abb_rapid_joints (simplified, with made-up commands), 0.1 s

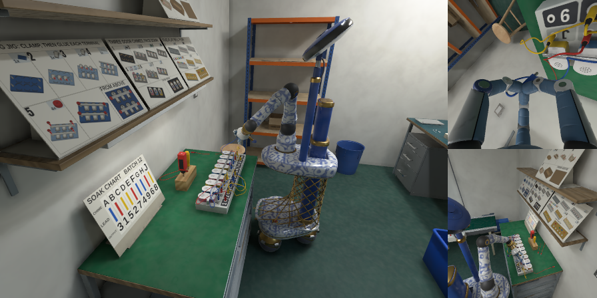R joints -95 24 -45 116 -34 69 25, 382 166 189, 41 -67 -62, 77 62 -16, 1, tips 0 -7 133, 7 4 129, -7 7 133. Torso joints 475. Base. Camera 78 1663 837, 24 -87 -43, -96 -27 0
MoveAbsJ [-94.6,24.2,-45.4,115.6,-34.1,69.1,24.6], v10, fine, tool0;
g_MoveTo 0.9;
Set_thumb [0.0,-7.3,133.0];
Set_index [6.7,4.3,129.5];
Set_middle [-6.9,7.3,133.5];
Set_torso [474.6];
Set_base [0.0,0.0,0.0];

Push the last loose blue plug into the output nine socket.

MoveAbsJ [-94.5,30.8,-40.8,118.5,-33.8,68.8,21.4], v300, fine, tool0;
g_MoveTo 0.0;
Set_thumb [0.0,-1.4,128.9];
Set_index [4.7,2.3,128.4];
Set_middle [0.1,0.2,127.4];
Set_base [0.2,0.0,0.0];
